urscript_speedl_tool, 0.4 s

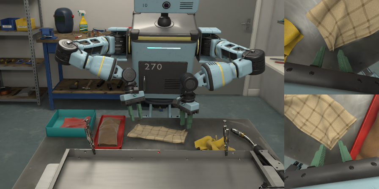R -22 609 1260, 20 93 -31, -84 0 -55, 36. L 208 613 1197, 0 100 -1, -52 1 85, 35. Base. Camera 659, 0 36 93, 100 -1 0

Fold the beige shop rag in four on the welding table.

speedl(in_tool([0.002, 0.001, -0.023, 0.00, 0.00, 0.00]), a=5) # right
rq_move(172) # right
speedl(in_tool([-0.004, -0.001, -0.021, 0.00, 0.00, 0.00]), a=5) # left
rq_move(174) # left
set_base([0.000, 0.000, 0.000])
